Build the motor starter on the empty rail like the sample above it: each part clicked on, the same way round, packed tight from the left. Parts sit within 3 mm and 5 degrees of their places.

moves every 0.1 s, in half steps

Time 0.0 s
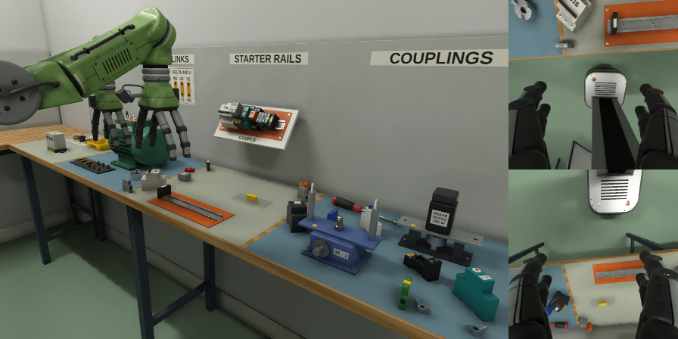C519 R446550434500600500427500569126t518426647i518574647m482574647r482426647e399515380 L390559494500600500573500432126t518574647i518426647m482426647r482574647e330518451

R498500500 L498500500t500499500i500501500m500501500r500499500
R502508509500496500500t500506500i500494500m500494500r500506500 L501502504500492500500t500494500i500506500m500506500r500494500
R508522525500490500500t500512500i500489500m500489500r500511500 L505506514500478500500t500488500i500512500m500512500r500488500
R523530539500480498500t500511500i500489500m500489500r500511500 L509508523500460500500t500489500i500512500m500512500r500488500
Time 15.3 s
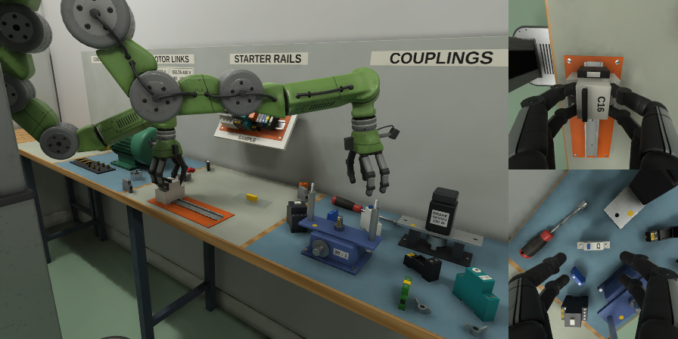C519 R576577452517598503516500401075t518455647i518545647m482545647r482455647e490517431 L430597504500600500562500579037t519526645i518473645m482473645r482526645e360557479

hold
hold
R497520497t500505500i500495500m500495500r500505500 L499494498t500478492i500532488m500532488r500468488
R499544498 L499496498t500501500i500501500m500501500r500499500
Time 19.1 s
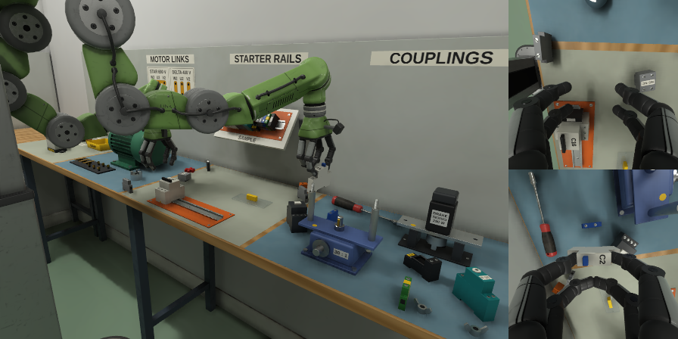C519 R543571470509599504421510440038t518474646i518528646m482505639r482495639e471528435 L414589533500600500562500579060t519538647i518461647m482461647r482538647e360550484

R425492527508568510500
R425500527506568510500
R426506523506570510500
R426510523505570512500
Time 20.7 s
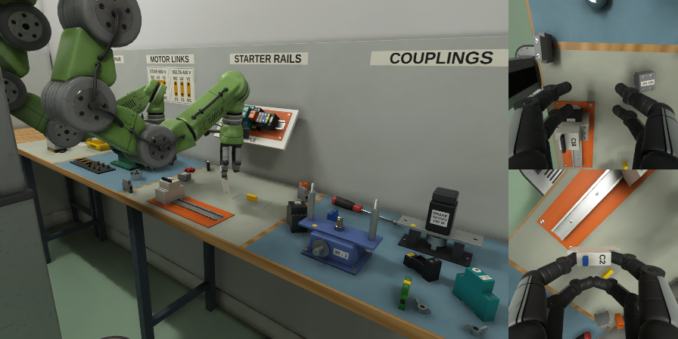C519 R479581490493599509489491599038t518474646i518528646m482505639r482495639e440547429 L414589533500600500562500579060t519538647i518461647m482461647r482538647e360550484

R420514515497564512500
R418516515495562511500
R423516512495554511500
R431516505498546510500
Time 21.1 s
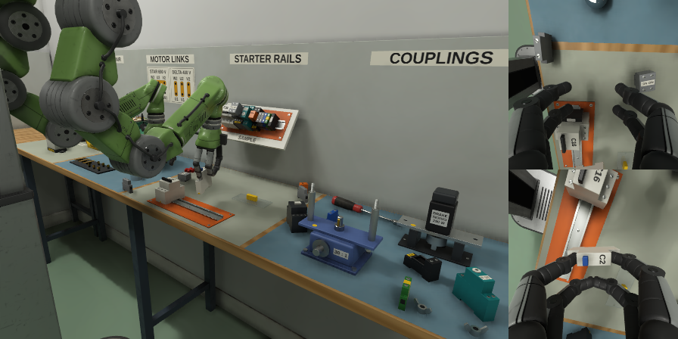C519 R462585493490599509532495594038t518474646i518528646m482505639r482495639e434552426 L414589533500600500562500579060t519538647i518461647m482461647r482538647e360550484

R444512502498536508500
R452510502499528506500
R446514503496528507500
R433522504496532507500
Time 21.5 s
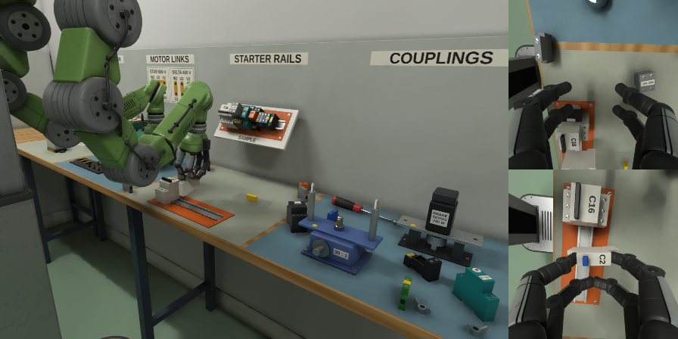C519 R450588494487599510554499584038t518474646i518528646m482505639r482495639e431557424 L414589533500600500562500579060t519538647i518461647m482461647r482538647e360550484

R439528505499524506500
R453528505499514504500
R475518502
hold
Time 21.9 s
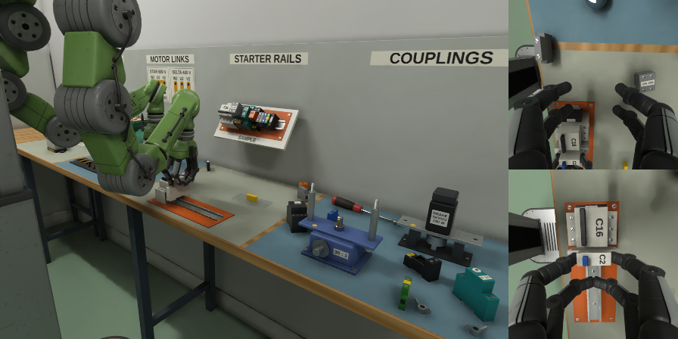C519 R442593495487599510562501579038t518474646i518528646m482505639r482495639e429562422 L414589533500600500562500579060t519538647i518461647m482461647r482538647e360550484

hold
hold
hold
hold
R500500498 L500500498
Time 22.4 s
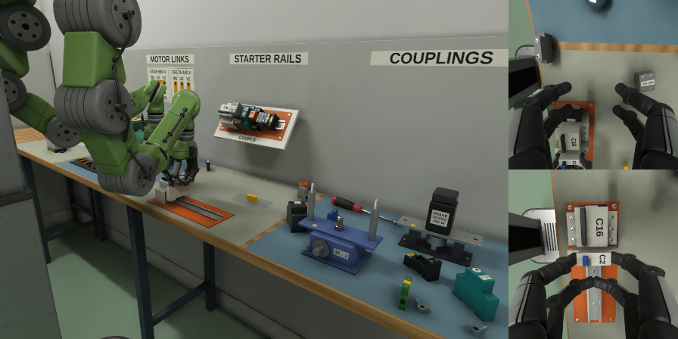C519 R442593495486599510562501579038t518474646i518528646m482505639r482495639e429562421 L414589533500600500562500579060t519538647i518461647m482461647r482538647e360550484

hold
L500498498
R499498498 L500498498
hold
R499500498
R494506499502500499500e499514498
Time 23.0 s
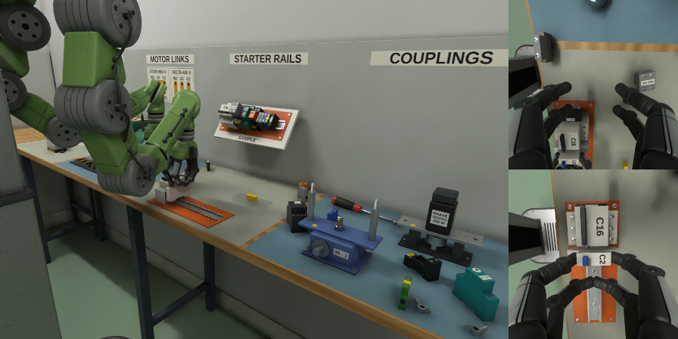C519 R442593495486599510562501579038t518474646i518528646m482505639r482495639e429562421 L415589533500600500562500579060t519538647i518461647m482461647r482538647e360550484

R490510500504502499500
R492508500
R496506501
R498508500
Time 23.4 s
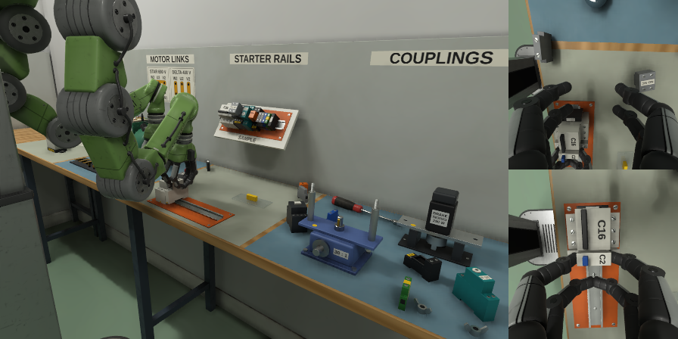C519 R441596495487598512562499578038t518474646i518528646m482505639r482495639e429565420 L415589533500600500562500579060t519538647i518461647m482461647r482538647e360550484

R500508498
R500510498t500537482m500474482r500526482
R499512498
R499516498
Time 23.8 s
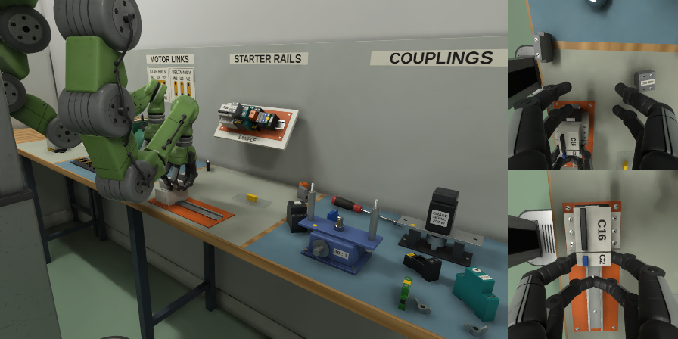C519 R441597495487598512562499578038t518474646i518528646m482505639r482495639e429565420 L415589533500600500562500579060t519538647i518461647m482461647r482538647e360550484

R500522498
R501528496
R501532496
hold
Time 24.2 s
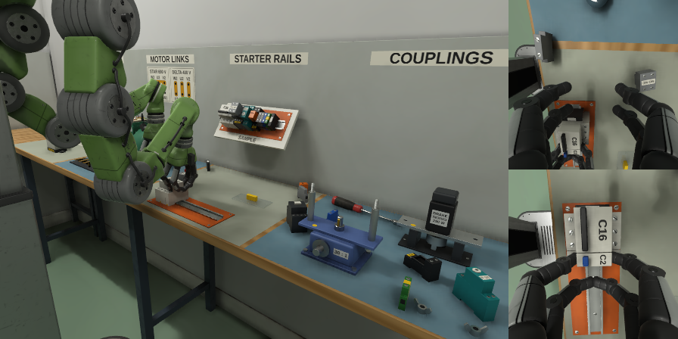C519 R441598496486598514562498578038t519475645i518528645m482505639r482495639e429566419 L414589532500600500562500579060t519538647i518461647m482461647r482538647e360550484

hold
R500520498
R500508498
R500500498
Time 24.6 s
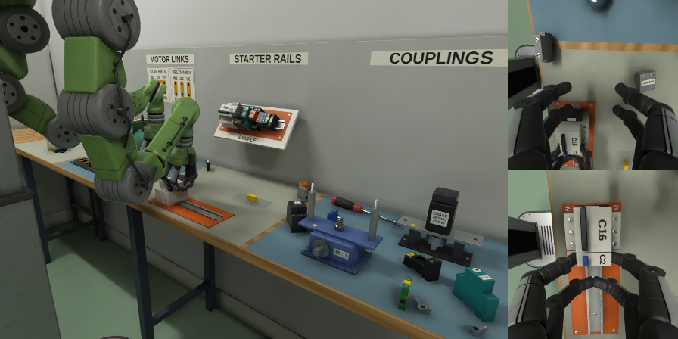C519 R441598496486598514562498578038t519475645i518528646m482505639r482495639e429566419 L414589532500600500562500579060t519538647i518461647m482461647r482538647e360550484

R499492498
R499492498t500538481i500449471
hold
hold
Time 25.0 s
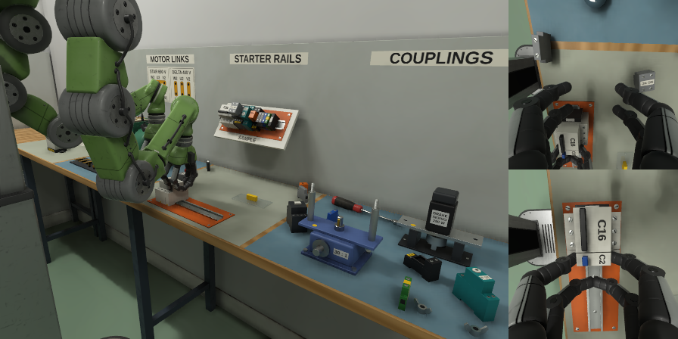C519 R441597496487598512562499578038t518474646i518528646m482505639r482495639e429565420 L415589533500600500562501579060t519538647i518461647m482461647r482538647e360550484

hold
Rt500530488i500458481m500480488r500521488
R501496496t500511497i500484496m500492496r500508496
R501498496t500499500i500500501m500500501r500500501
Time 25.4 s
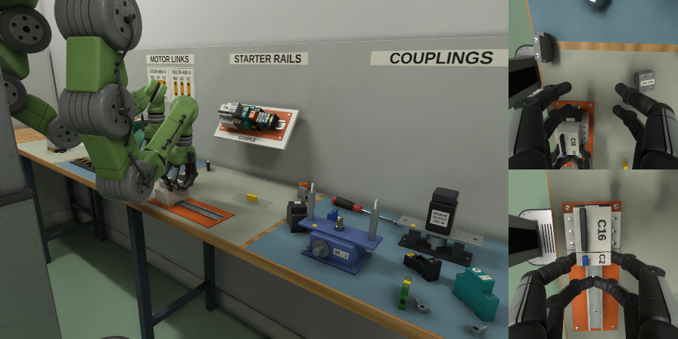C519 R441597496487598512562499578040t518473646i518529646m482506640r482495640e429565420 L415589533500600500562500579060t519538647i518461647m482461647r482538647e360550484

R499500498t500499500i500501500m500501500r500499500
Rt500499500i500501500m500501500r500499500
Rt500499499i500501499m500501499r500499499
Rt500495499i500504499m500508501r500492501
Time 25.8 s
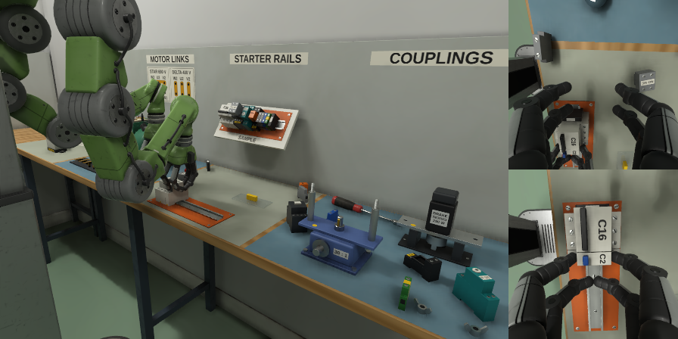C519 R441597495487598512562499578045t518471646i518531646m482508640r482492640e429565420 L415589533500600500562500579060t519538647i518461647m482461647r482538647e360550484

Rt500488500i500511499m500523504r500477504
Rt500484501i500516500m500530506r500470506
Rt500486501m500528505r500472505
Rt500493500i500507500m500518502r500481502
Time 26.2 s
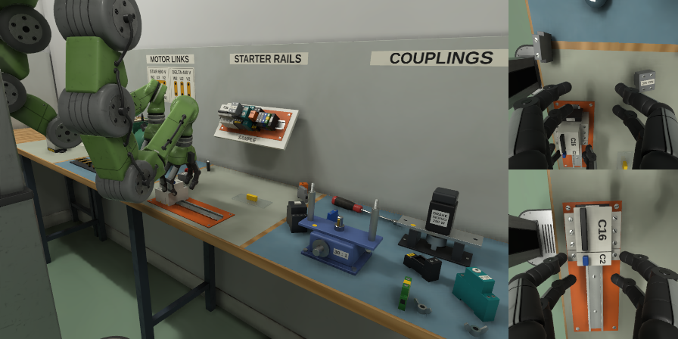C519 R441597495487598512562499578076t518455647i518546646m482538647r482462647e429565420 L415589533500600500562500579060t519538647i518461647m482461647r482538647e360550484

R500500498t500499500i500501500m500510500
R503496497i500498500
R510482492r500498500
R524466487500498500500
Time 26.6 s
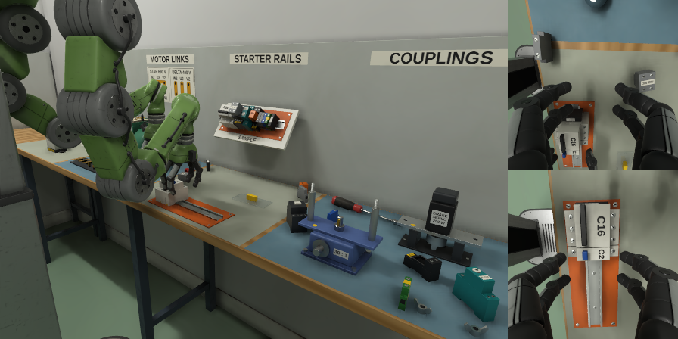C519 R443595494487598512562499578075t518455647i518545646m482544646r482456647e429565420 L415589533500600500562500579060t519538647i518461647m482461647r482538647e360550484

R551464476500494498500
R579470466499488496500
R594480462500482494500
R598490461498478493500
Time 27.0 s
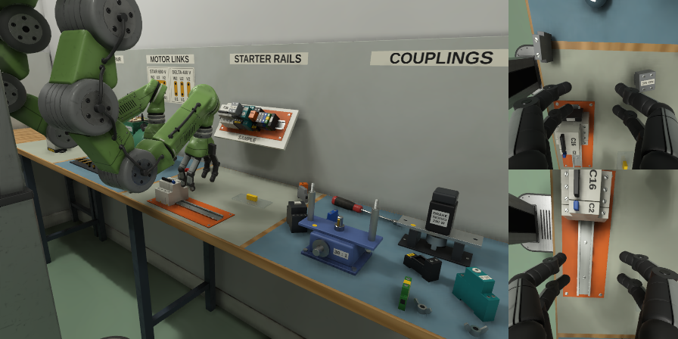C519 R460589487488599511553497584074t518455647i518545646m482544646r482456647e431559420 L415589533500600500562500579060t519538647i518461647m482461647r482538647e360550484

R600494461498474491500
R600494463498472491500
R598496463496470491500
R598496463496470491500
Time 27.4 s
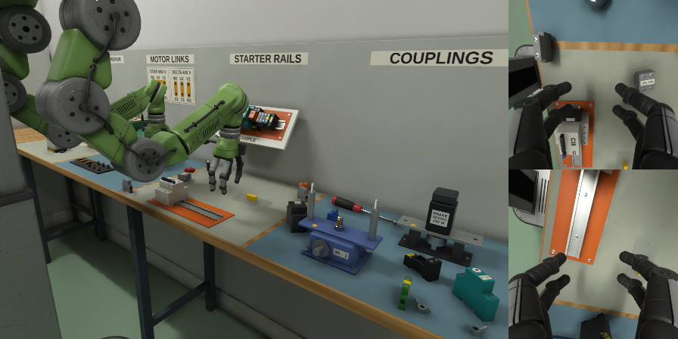C519 R482588479491599507534497594074t518455647i518545646m482544646r482456647e436553423 L415589533500600500562500579060t519538647i518461647m482461647r482538647e360550484

R598494463497470489500
R598494463497468489500
R600494463496468491500
R600496463496470493500
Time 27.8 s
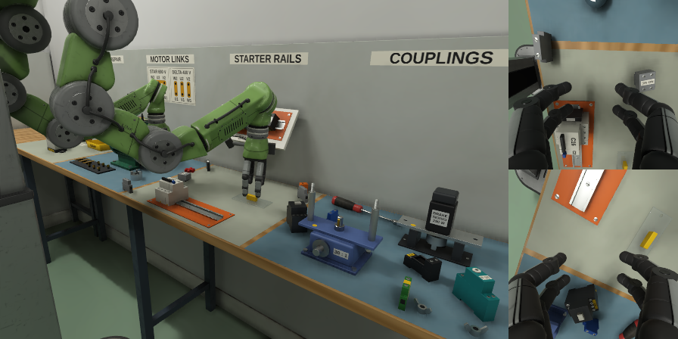C519 R504587471495600503511497599074t518455647i518545646m482544646r482456647e445549427 L415589533500600500562500579060t519538647i518461647m482461647r482538647e360550484

R600494463496472493500
R600496463498474493500
R594498464498478493500
R584502467498484493500
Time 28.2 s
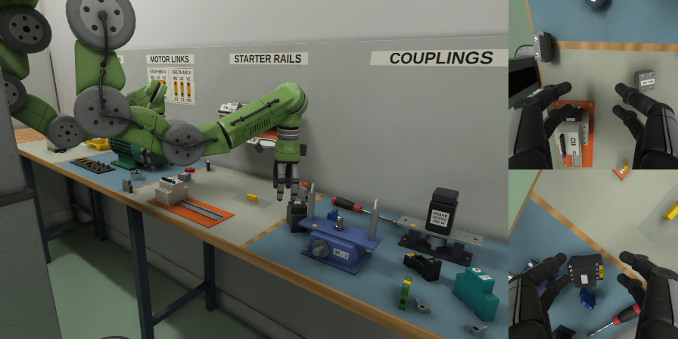C519 R525587463498600500493499600074t518455647i518545646m482544646r482456647e457545430 L415589533500600500562500579060t519538647i518461647m482461647r482538647e360550484

R561508478499490496500
R536512486
R516508494
hold
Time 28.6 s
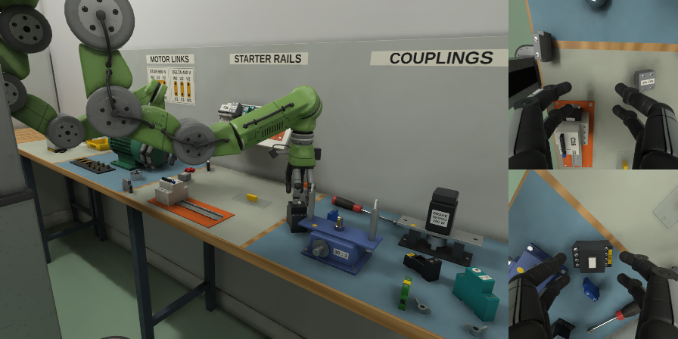C519 R532589461499600500490500600074t518455647i518545646m482544646r482456647e464544430 L415589533500600500562500579060t519538647i518461647m482461647r482538647e360550484

hold
hold
hold
hold
R498498501
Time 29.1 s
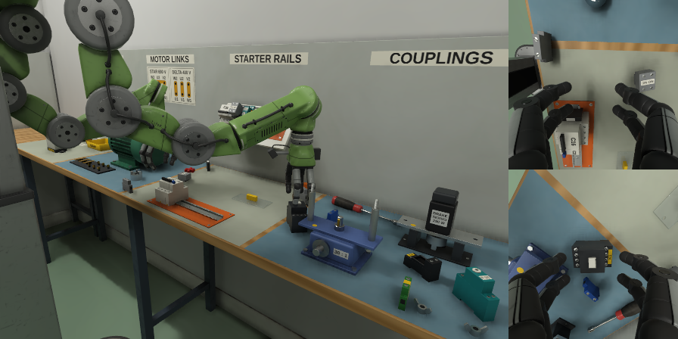C519 R532589461500600500490500600074t518455647i518545646m482544646r482456647e464545430 L415589533500600500562500579060t519538647i518461647m482461647r482538647e360550484

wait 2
R496498499
hold
R498500500t500503500i500497500m500497500r500503500
R497510497t500508500i500491500m500491500r500508500
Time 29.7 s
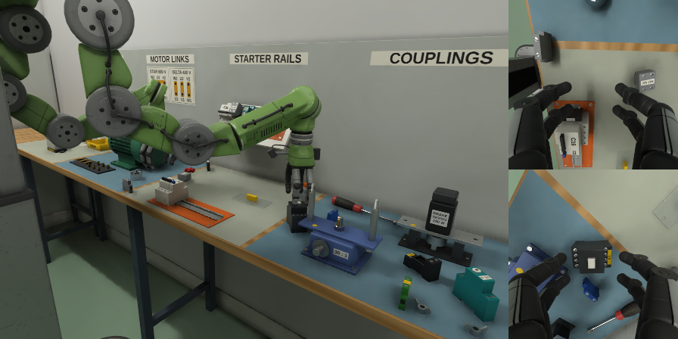C519 R532590461500600500490500600071t518456647i518544646m482543646r482457647e463545430 L415589533500600500562500579060t519538647i518461647m482461647r482538647e360550484

R495522495t500512500i500488500m500488500r500512500
R497526495499500498500t500512500i500488500m500488500r500512500
R497522497t500512500i500488500m500488500r500512500
R498518500t500501500i500499500m500498500r500502500
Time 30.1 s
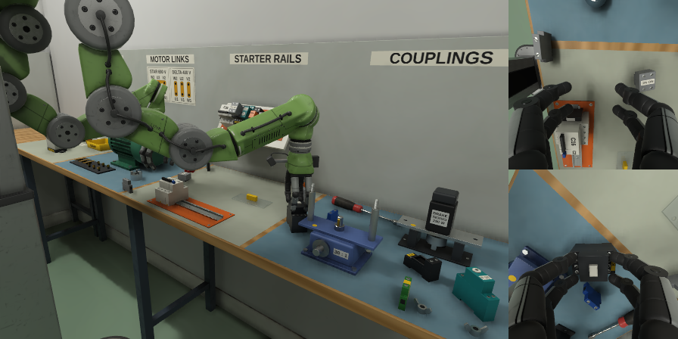C519 R531595460500600499491501600043t518471647i518530646m482529646r482470647e462547430 L415589533500600500562500579060t519538647i518461647m482461647r482538647e360550484

R498514500t500512497i500483496m500483496r500518495
Rt500527489i500463484m500463484r500538483
Rt500541479i500447467m500447467r500554466
Rt500541477i500445464m500445463r500555463
Rt500540478r500554464
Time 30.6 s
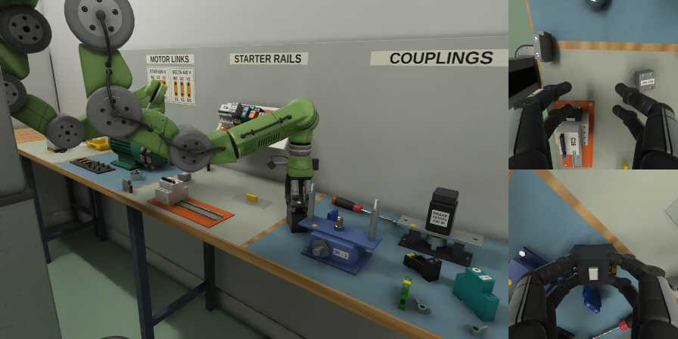C519 R532597460500600499491501600037t518474645i518527645m482527645r482474645e462548430 L415589533500600500562500579060t519538647i518461647m482461647r482538647e360550484

R496494501
R488480505500496500500
R479462511500490500500
R457458524500476500500
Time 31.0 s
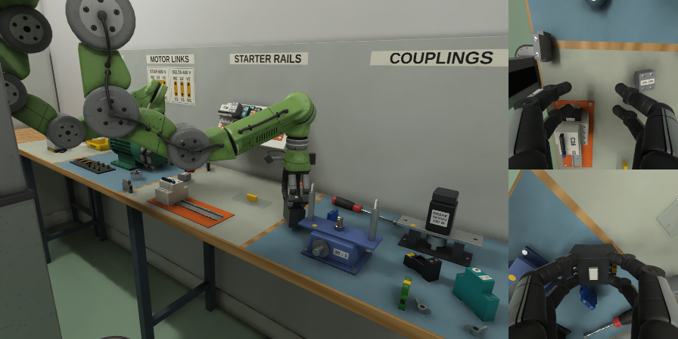C519 R529592462501600500485501599037t519474645i518527645m482527645r482474645e461547430 L415589533500600500562501579060t519538647i518461647m482461647r482538647e360550484

R435462537500460500500
R425470543500448500500
R425478543500442500500
R426484541500438502500
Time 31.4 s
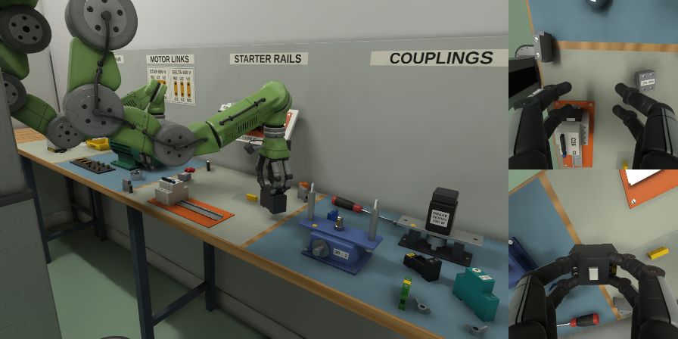C519 R513587471501600500448501585037t519474645i518527645m482527645r482474645e452546430 L415589533500600500562500579060t519538647i518461647m482461647r482538647e360550484

R428488540500438502500
R431488538500436502500
R430490534500434502500
R429490530501434502500
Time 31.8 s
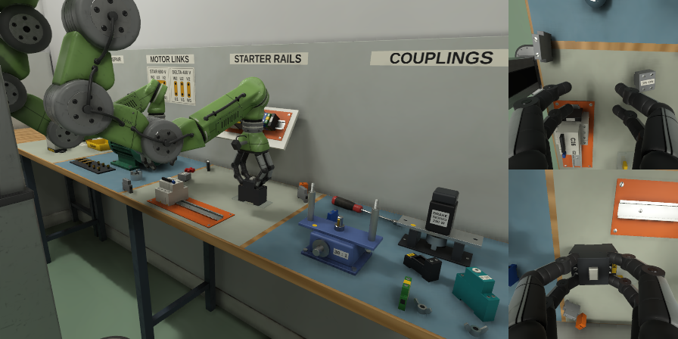C519 R498585479500600499413501550037t519474645i518527645m482527645r482474645e444544429 L415589533500600500562500579060t519538647i518461647m482461647r482538647e360550484

R428492525501434502500
R429492521500434500500
R427494519500434500500
R425494518501434502500
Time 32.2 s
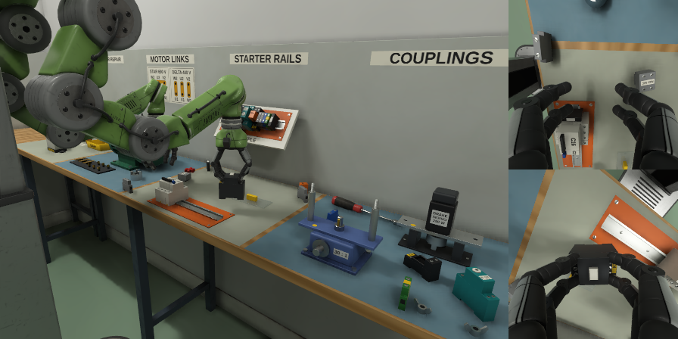C519 R482584484501600500400501502037t519474645i518527645m482527645r482474645e437542426 L415589533500600500562500579060t519538647i518461647m482461647r482538647e360550484

R426496517501436502500
R424496514500436500500
R420496513500436500500
R419496513500438502500
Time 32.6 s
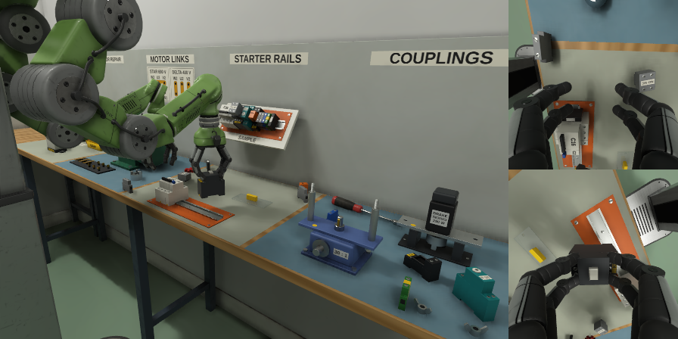C519 R465583488501600500411500454037t519474645i518527645m482527645r482474645e431541422 L415589533500600500562500579060t519538647i518461647m482461647r482538647e360550484

R416496514501442502500
R418500515501450502500e487492486
R427504513500460502500e492494492
R448508510500472500500e495502497
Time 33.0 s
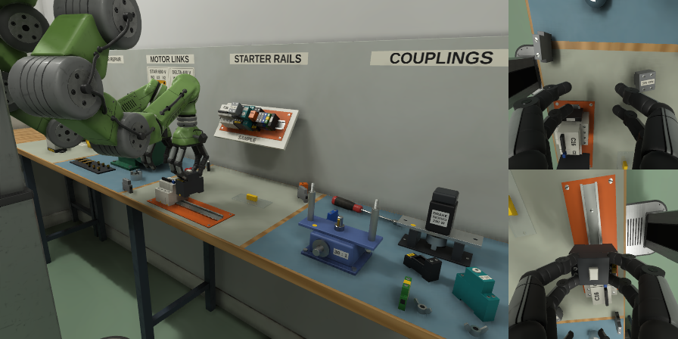C519 R449584491500600500433500426037t519474645i518527645m482527645r482474645e429539419 L415589533500600500562500579060t519538647i518461647m482461647r482538647e360550484

R468514506500482500500e499508498
R480524505501490502500e498510500
R488532505501496502500
R495522503
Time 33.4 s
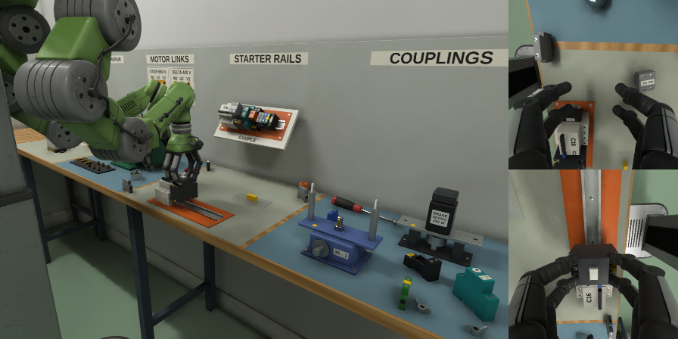C519 R445590493500600500438500422037t519474645i518527645m482527645r482474645e428542419 L415589533500600500562500579060t519538647i518461647m482461647r482538647e360550484

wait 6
R499498498
hold
hold
R500496498
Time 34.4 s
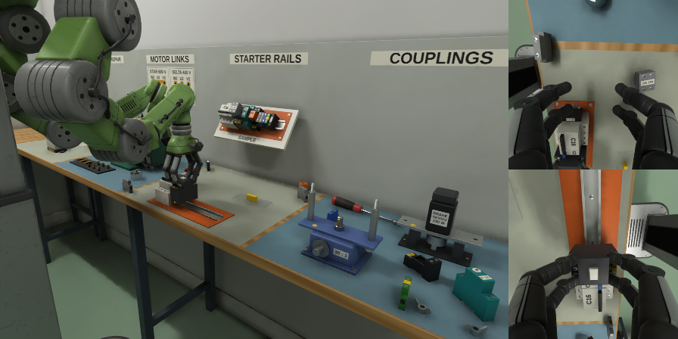C519 R445591493500600500438500422037t519474645i518527645m482527645r482474645e428542419 L415589533500600500562500579060t519538647i518461647m482461647r482538647e360550484

hold
R496502499500498500500
R491512502
R493514504
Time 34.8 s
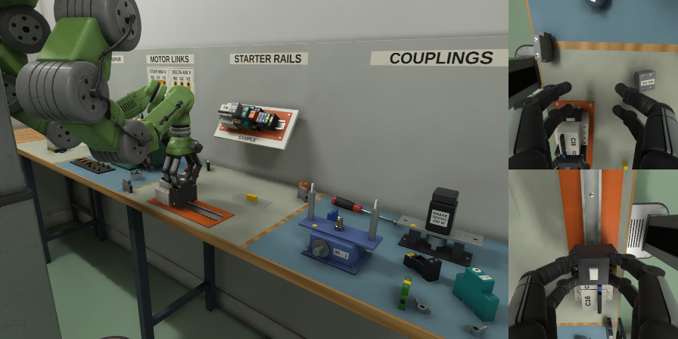C519 R444592493499600500439500421037t519474645i518527645m482527645r482474645e428543419 L415589533500600500562500579060t519538647i518461647m482461647r482538647e360550484

R497510503502500499500
R498508500
R499506498
R499506498500500500500
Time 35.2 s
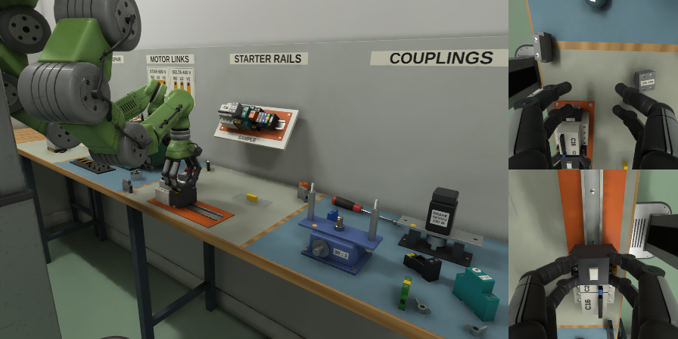C519 R444594493500600501439501421037t519474645i518527645m482527645r482474645e428544419 L415589533500600500562500579060t519538647i518461647m482461647r482538647e360550484

R500510498
R500514498
R500520498
R501526496
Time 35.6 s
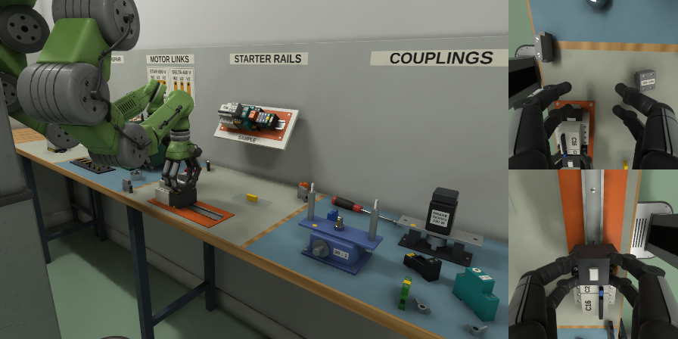C519 R444595494500600501439501421037t519475645i518527645m482527645r482474645e428545419 L414589532500600500562500579060t519538647i518461647m482461647r482538647e360550484

R501532496
R501534496
Ri500446466m500446465r500553465
R501528496
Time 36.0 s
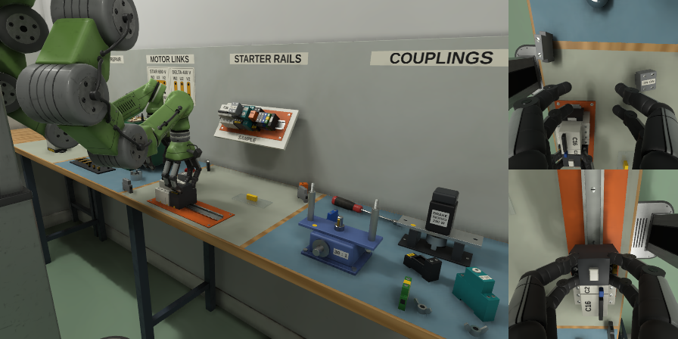C519 R444596494500600502439502421037t519475645i518527645m482527645r482475645e428545419 L414589532500600500562500579060t519538647i518461647m482461647r482538647e360550484

R501518496
R501506496
R501496496
R501492496
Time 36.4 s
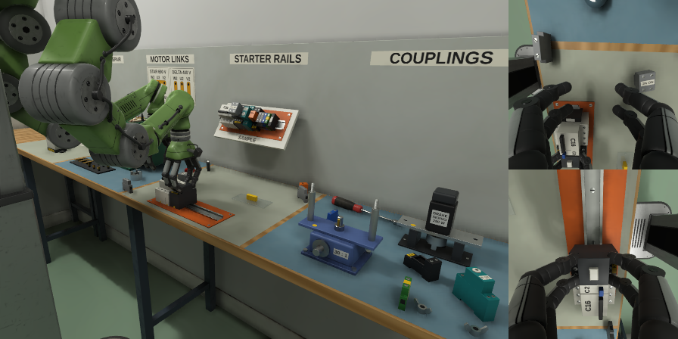C519 R444595494500600500439500421037t519475645i518527645m482527645r482474645e428545419 L415589533500600500562501579060t519538647i518461647m482461647r482538647e360551484

hold
hold
R500496498t500531486i500456477m500455477r500544477
Rt500511496i500483495m500483495r500517495
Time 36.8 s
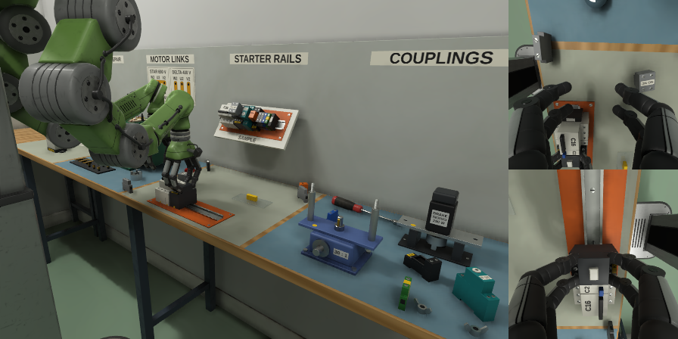C519 R444595494500600501439500421037t519474645i518527645m482527645r482474645e428545419 L414589533500600500562500579060t519538647i518461647m482461647r482538647e360550484

R500498498t500499500i500500501m500500501r500500501
R500500498t500499500i500501500m500501500r500499500
Rt500499500i500501500m500501500r500499500
Rt500499500i500501500m500501500r500499500
Rt500495500i500505500m500505500r500494500
